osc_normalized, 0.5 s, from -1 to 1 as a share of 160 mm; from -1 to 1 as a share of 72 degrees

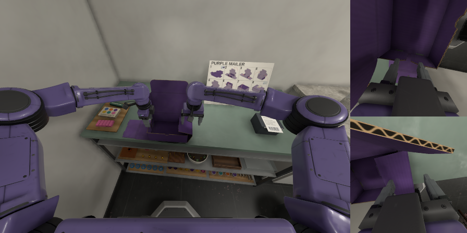R 524 -87 961, 4 0 -100, -8 -100 0, 80. L 549 152 938, 3 -1 -100, -100 7 -3, 49. Base. Head 0 49. Camera 123 -1 1458, 66 0 -75, 0 -100 0

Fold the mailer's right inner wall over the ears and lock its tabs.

[0.023, 0.142, -0.175, -0.002, -0.030, -0.002, -0.61, 0.000, 0.000, 0.000, 0.000, 0.000, 0.000, -0.08, 0.000, 0.000, 0.000, 0.000, 0.000]
